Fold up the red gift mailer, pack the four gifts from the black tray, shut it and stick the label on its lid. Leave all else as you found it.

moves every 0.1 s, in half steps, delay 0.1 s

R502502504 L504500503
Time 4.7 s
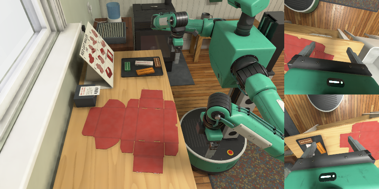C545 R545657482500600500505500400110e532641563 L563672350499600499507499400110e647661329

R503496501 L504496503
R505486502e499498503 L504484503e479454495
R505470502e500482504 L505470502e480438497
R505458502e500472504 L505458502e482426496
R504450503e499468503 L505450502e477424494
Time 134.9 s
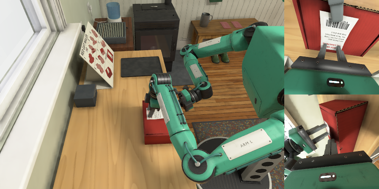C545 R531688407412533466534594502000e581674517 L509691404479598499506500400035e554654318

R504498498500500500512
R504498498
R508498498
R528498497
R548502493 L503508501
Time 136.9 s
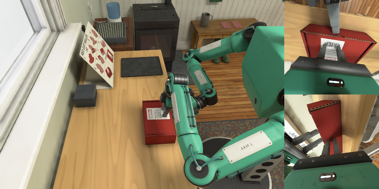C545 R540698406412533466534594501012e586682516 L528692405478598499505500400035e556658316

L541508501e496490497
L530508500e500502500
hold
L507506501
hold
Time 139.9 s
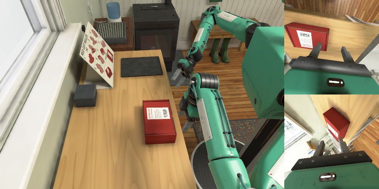C545 R544675445443536426550587503050e621632565 L542662368479598499506500400070e570630279

hold
hold
hold
hold
hold
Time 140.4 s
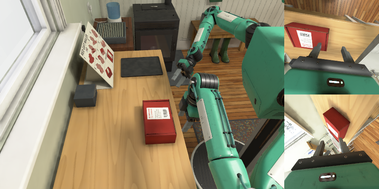C545 R544675445443536426550587503050e621632565 L542662368479598499506500400070e570630279

done
